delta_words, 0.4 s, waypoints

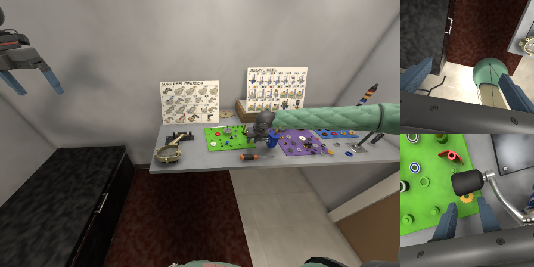R 313 585 599, 0 96 28, 100 0 0, 33. L -535 194 439, 0 100 0, 100 0 7, 110. Base. Head -4 41. Camera 1427, 0 66 75, 100 0 0

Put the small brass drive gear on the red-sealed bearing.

R right 1 down 17 away 11 L right 0 B500500500
